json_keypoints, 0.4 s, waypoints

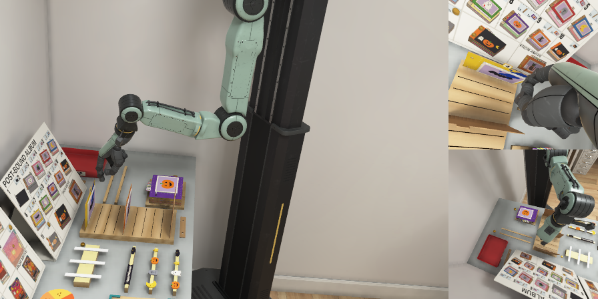R 408 -104 183, -35 18 -92, 55 -75 -36, 0, tips 41 93 113, 37 132 145, 7 48 77, -13 46 71. Base. Camera 971 1264 1071, -51 -73 -46, -85 52 12
{"arm": {"points": [449.9, -125.3, 293.6, 402.3, -96.2, 186.8, 413.4, -111.2, 179.6], "thumb": [41.3, 93.1, 113.5], "index": [37.3, 131.6, 144.8], "middle": [6.6, 47.9, 77.3], "ring": [-13.1, 45.7, 71.1]}, "base": [0.0, 0.0, 0.000]}

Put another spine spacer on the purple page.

{"arm": {"points": [485.0, 14.4, 277.7, 447.2, 39.2, 166.0, 458.4, 23.5, 160.6], "thumb": [41.7, 93.1, 113.6], "middle": [6.6, 47.9, 77.2], "ring": [-13.0, 45.7, 71.0]}, "base": [-0.1, 0.0, -0.001]}
